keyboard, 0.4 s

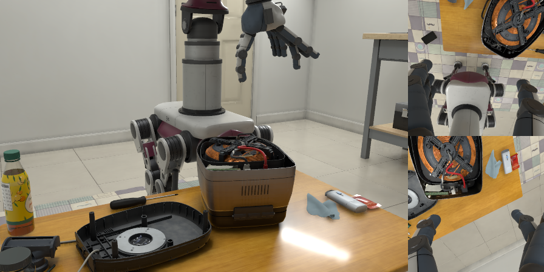R 153 79 904, 21 98 3, 97 -21 15, 114, tips 0 -67 146, 23 103 129, 0 64 147, -23 103 129. L 171 55 1197, 0 100 0, -88 0 -47, 126, tips 0 76 145, 23 -74 147, 0 -74 147, -23 -74 147. Camera 477, 0 26 97, 100 -1 0

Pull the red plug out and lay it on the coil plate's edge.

R> f2 x27 thumb 0 7 0 middle 0 -15 0
